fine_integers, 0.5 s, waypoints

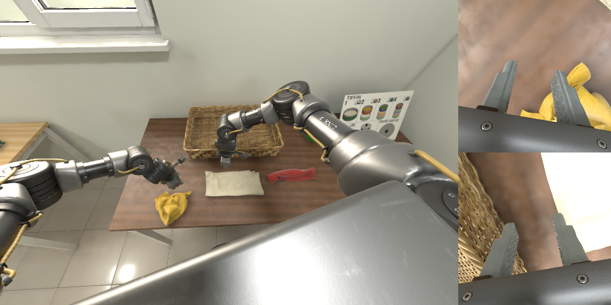R 553 -153 87, 19 -3 -98, -92 36 -18, 40. L 533 94 88, 28 -19 -94, -94 -26 -23, 40. Base. Camera 120 -23 786, 56 -19 -81, -32 -95 0
55269,-15251,8662,-16956,24707,-1940,3972,53329,9367,8817,-24205,18911,-5445,3974,0,0,0

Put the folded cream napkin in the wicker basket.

54158,-10015,9173,-9192,29252,-973,3972,48922,6044,9376,-27862,13446,-6944,3974,2,0,0
